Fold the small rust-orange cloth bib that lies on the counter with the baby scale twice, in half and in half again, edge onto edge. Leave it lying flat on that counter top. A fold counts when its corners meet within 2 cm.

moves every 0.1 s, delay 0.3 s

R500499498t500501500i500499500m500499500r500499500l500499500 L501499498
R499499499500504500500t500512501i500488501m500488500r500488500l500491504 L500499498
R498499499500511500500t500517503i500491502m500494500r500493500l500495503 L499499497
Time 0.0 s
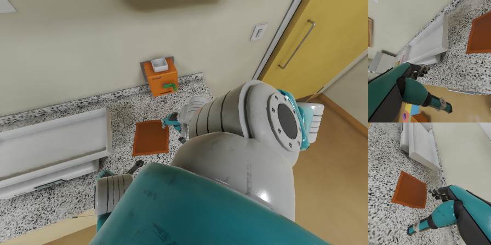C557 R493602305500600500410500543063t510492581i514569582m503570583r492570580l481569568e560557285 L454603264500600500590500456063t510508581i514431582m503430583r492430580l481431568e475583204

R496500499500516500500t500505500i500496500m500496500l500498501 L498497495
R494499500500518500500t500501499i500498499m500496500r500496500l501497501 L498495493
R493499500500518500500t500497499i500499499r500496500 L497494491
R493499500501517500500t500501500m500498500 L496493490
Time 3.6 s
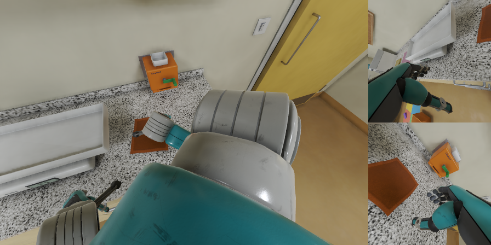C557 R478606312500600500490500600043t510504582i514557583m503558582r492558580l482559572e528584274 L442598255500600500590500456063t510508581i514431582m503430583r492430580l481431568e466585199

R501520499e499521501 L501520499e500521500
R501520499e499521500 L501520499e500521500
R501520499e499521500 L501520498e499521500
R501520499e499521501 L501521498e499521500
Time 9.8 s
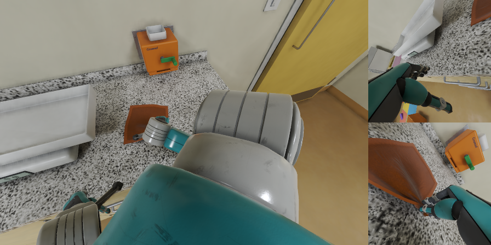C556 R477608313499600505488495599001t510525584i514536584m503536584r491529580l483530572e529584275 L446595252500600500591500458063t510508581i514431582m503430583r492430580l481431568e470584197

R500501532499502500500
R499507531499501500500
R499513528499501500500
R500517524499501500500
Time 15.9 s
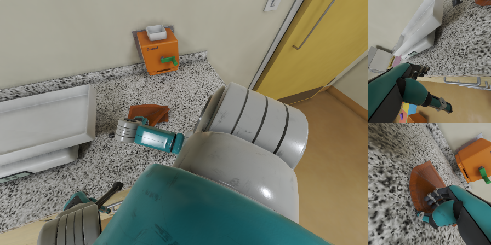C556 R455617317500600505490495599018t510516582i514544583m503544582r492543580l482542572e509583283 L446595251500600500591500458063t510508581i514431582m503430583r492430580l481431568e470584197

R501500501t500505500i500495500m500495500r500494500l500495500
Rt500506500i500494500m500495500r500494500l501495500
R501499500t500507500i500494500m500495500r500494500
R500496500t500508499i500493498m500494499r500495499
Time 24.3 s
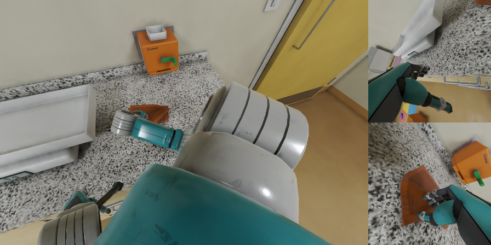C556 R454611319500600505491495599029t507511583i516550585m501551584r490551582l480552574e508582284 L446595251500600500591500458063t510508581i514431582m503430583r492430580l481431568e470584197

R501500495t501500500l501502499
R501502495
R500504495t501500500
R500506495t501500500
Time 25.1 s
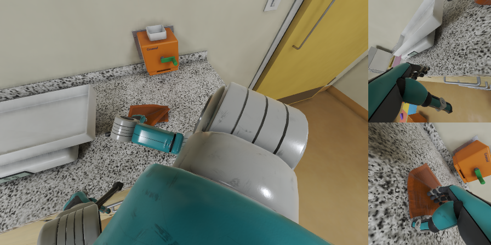C556 R454613315500600505491495599048t509501582i514560583m503560583r491560581l482559572e508583282 L446595251500600500591500458063t510508581i514431582m503430583r492430580l481431568e470584197

R500504499
hold
R501500499
hold
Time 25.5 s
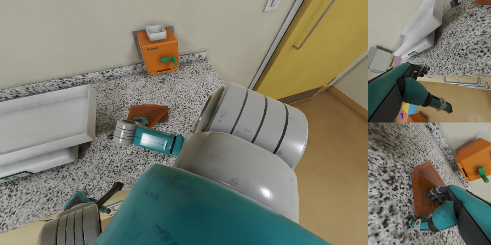C556 R455617315500600505491495599048t510502582i514560583m503560583r491560581l482559572e509583282 L446595251500600500591500458063t510508581i514431582m503430583r492430580l481431568e470584197

hold
R500500500t500506500i499496500m500495500r500496500l499496500
R500500502l499496500
R501499503t500506500i500496500m500495500r500496500l500496500
R501499502t500505500i500496500m500495500r500495500l500500499
R501500502t500505500i500496500m500495500r500495500l500501499
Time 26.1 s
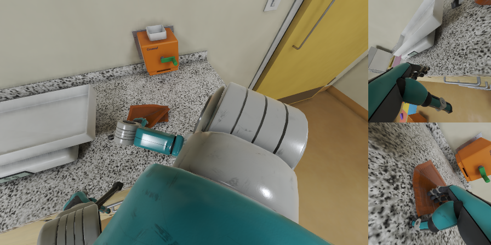C556 R455617315500600505491495599047t510503582i514560583m503559582r491560581l482558572e509583282 L446595251500600500591500458063t510508581i514431582m503430583r492430580l481431568e470584197

R501500502t500505500i500496500m500495500r500495500l499502498
R500500502t500504500i500495500m500495500r500495500
R500500503t500504500i500495500m500495500r500494500
R501500503t500504500i500495500m500495500r500494500l500498499
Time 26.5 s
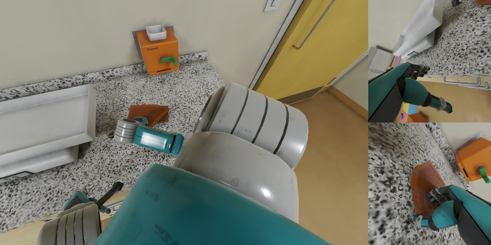C556 R454617317500600505491495599034t510510582i514555583m503553582r491553581l483552574e508583282 L446595251500600500591500458063t510508581i514431582m503430583r492430580l481431568e470584197

R501500502i500495500m500496500r500494500l500494500
R500500502t500504500i500495500m500496500r500494500l500494500
R500500502i500494500m500496500r500494500l500494500
R501500502t500504500i500494500m500496501r500494500l500495500
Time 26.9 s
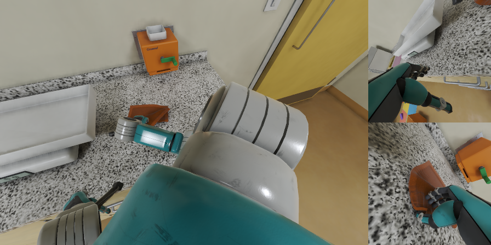C556 R454617318500600505491495599024t510515582i514549583m503547582r491547581l482553572e508583283 L446595251500600500591500458063t510508581i514431582m503430583r492430580l481431568e470584197

R501500502t500504500i500494500m500496501r500494499l500495500
R500500501i500494499m500496500r500494499l500495500
R500500501t499504500i500493500m500495500r500494500l500495500
Rt499505500i500494500m500495500r500495500l500495500
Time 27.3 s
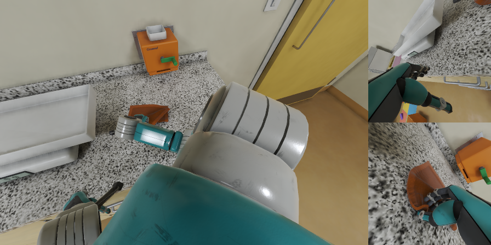C556 R454617320500600505491495599015t510518582i514544583m503542582r491540581l482546572e508583284 L446595251500600500591500458063t510508581i514431582m503430583r492430580l481431568e470584197

Rt500505500i500494500m500495500r500495500l500495500
Rt500506500i500493498m500495500r501495500l500495500
Rt500507500i500492498m500494500l501495500
Rt500509499m500494499l501495500
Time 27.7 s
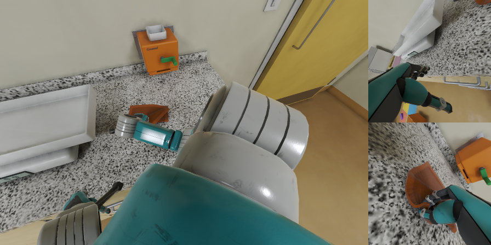C556 R454617321500600505491495599006t510522582i514537584m502537583r491533581l481540572e507582284 L446595251500600500591500458063t510508581i514431582m503430583r492430580l481431568e470584197

Rt500510498i499495498m500496499l501495500
Rt501513496m501496497
Rt502520494i498492497m501493497
Rt503523492i498489496
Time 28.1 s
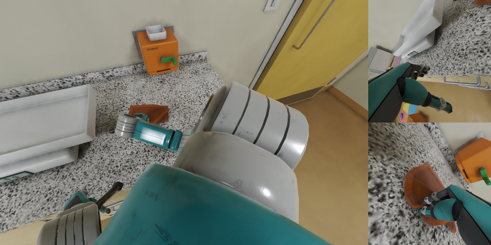C556 R454617321500600505491495599001t509523584i515533583m502534584r492528581l482533572e507582284 L446595251500600500591500458063t510508581i514431582m503430583r492430580l481431568e470584197

R501500499m501492497
R502496500i498489495
R502491500t503522491i496489495m502492496
R501486502
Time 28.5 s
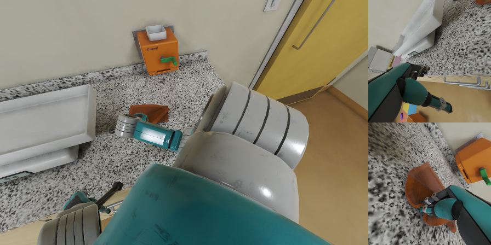C556 R454617321500600505491495599000t509525584i514534583m501533584r492528581l482530572e507582284 L446595251500600500591500458063t510508581i514431582m503430583r492430580l481431568e470584197

R500484503m502492496
R500489501t503521492
hold
hold
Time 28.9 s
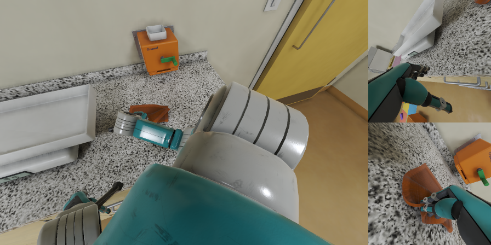C556 R454614321500600505491495599000t509527583i517532583m501532584r492528581l482530572e507582285 L446595251500600500591500458063t510508581i514431582m503430583r492430580l481431568e470584197

R501499499
R501498500500499500500
R499490502500493500500
R496482506501488500500
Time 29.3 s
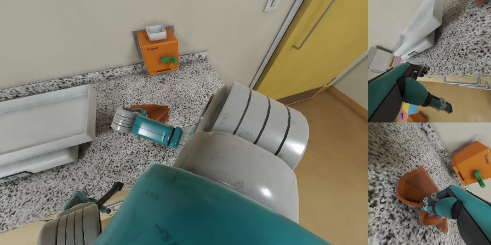C556 R454611322500600505491495599000t510527583i517532583m505533585r492528581l482530572e507582285 L446595251500600500591500458063t510508581i514431582m503430583r492430580l481431568e470584197

R493481512501485500500
R491485518500484501500
R488491523500484501500
R486497526501485500500
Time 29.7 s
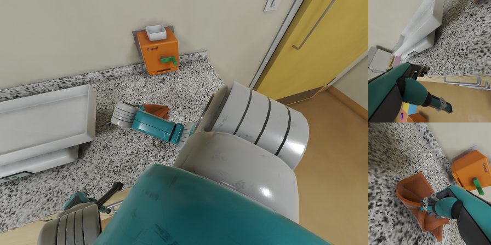C556 R453606324499600506479494598000t510527583i517532583m505533585r492528581l482530572e508581288 L446595251500600500591500458063t510508581i514431582m503430583r492430580l481431568e470584197

R485502527501485500500
R485508527501484500500
R486513524501484501500
R488518520501484501500
